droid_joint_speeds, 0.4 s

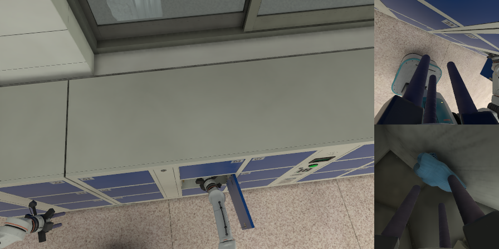R joints 105 70 47 85 -8 -15 16, 751 -464 430, 77 36 -53, -48 -23 -85, 68. L joints 160 68 62 131 -21 -101 -42, 401 196 760, 24 -24 -94, 67 -66 34, 44. Torso joints 270. Camera 343 -408 2153, 37 3 -93, 6 -100 0

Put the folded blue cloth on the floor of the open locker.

[0.40, 0.00, -0.32, 0.08, -0.14, -0.03, 0.25, 0.42, 0.00, 0.00, 0.00, 0.00, 0.00, 0.00, 0.00, 0.62, 0.000]
